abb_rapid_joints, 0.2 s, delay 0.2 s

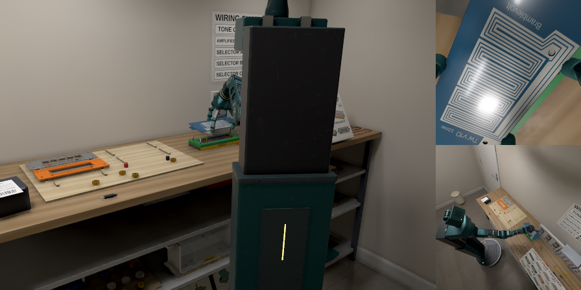R joints 0 58 58 26 -70 150, 738 66 92, 17 11 -98, -83 -51 -21, 126, tips 0 -78 152, 59 34 153, -58 34 152. Torso joints 598. Base. Camera -920 247 503, 95 -10 -29, -10 -99 2
MoveAbsJ [-0.5,58.0,57.7,25.9,-70.3,150.2], vmax, fine, tool0;
g_MoveTo 125.7;
Set_thumb [0.0,-77.7,151.9];
Set_index [59.2,34.2,152.7];
Set_middle [-58.5,33.8,152.4];
Set_torso [598.2];
Set_base [0.0,0.0,0.0];

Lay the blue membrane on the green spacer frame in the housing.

MoveAbsJ [0.0,57.3,54.9,27.3,-66.1,147.7], vmax, fine, tool0;
g_MoveTo 110.7;
Set_thumb [0.5,-63.4,154.6];
Set_index [55.1,25.1,153.1];
Set_middle [-54.5,24.7,153.4];
